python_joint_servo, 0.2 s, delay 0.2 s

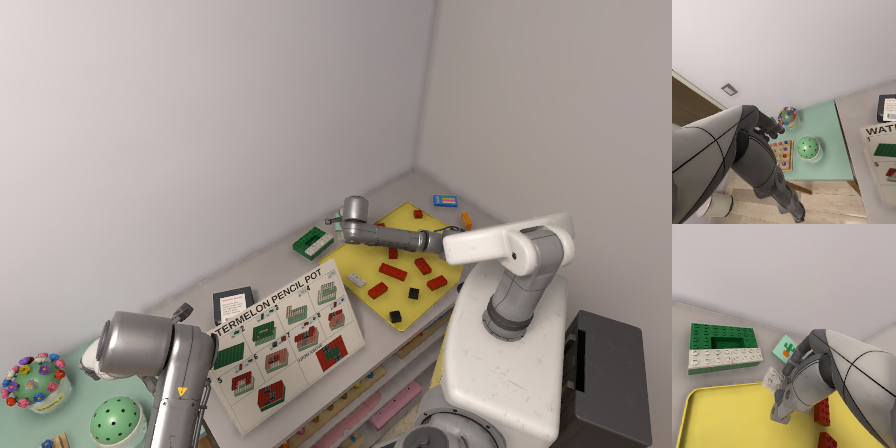R joints 12 46 -13 111 12 -101 78, 557 -503 894, -1 0 -100, 53 -85 0, 13, tips 16 30 123, 18 70 124, 7 48 67, -11 46 60. L joints 62 70 -29 124 71 -98 59, 606 296 1238, 0 0 -100, -100 0 0, 104, tips 9 10 133, 25 -112 135, 6 -113 135, -11 -113 131. Torso joints 762. Base. Camera 138 456 1913, 32 -66 -68, -91 -42 -1
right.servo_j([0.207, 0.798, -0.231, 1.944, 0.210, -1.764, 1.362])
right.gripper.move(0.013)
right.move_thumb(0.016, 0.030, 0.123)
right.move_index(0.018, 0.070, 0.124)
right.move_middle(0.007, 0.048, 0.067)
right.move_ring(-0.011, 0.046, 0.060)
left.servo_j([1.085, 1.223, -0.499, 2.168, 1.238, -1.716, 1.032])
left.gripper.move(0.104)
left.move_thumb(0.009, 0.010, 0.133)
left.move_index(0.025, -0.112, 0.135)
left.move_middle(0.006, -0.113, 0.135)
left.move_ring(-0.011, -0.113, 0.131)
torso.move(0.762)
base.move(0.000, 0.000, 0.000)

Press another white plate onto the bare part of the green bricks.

right.servo_j([0.433, 0.662, -0.323, 1.667, 0.110, -1.909, 1.575])
right.gripper.move(0.000)
right.move_thumb(0.019, 0.042, 0.119)
right.move_index(0.020, 0.059, 0.120)
left.servo_j([1.085, 1.225, -0.498, 2.168, 1.240, -1.715, 1.032])
